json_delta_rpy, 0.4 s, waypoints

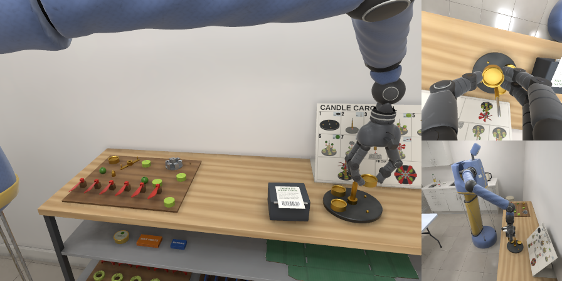R 806 -754 145, -1 1 -100, -39 92 1, 36, tips 0 -29 175, 15 29 177, -15 29 177. Base. Camera -92 -703 638, 80 43 -41, 45 -89 -5

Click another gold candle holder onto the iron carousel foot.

{"arm": {"position": {"x": 4.2, "y": -14.5, "z": -68.7}, "rotation": {"roll": -0.8, "pitch": -0.5, "yaw": 0.2}, "grip": 0.14, "thumb": {"thumb_x": 0.0, "thumb_y": 28.6, "thumb_z": -11.8}, "index": {"index_x": 0.0, "index_y": -23.9, "index_z": -7.9}, "middle": {"middle_x": 0.0, "middle_y": -23.7, "middle_z": -7.9}}}
